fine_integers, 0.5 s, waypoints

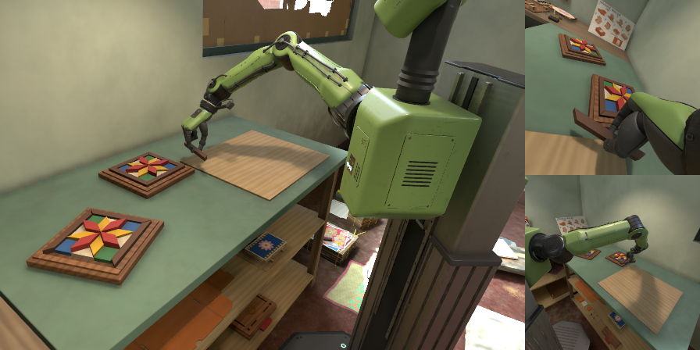R 499 -503 75, -5 4 -100, 87 48 -2, 5, tips 15 32 124, 16 60 126, 7 44 63, -10 43 56. Base. Camera 398 609 572, -11 -88 -47, -99 8 9
49863,-50266,7536,-15646,-26544,-195,510,1493,3196,12397,1554,5986,12553,694,4427,6269,-982,4255,5558,0,0,0

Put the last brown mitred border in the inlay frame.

49920,-50177,7523,-15637,-26547,-201,0,1608,3952,12205,1650,5277,12293,686,4427,6256,-979,4220,5618,-1,-1,3086
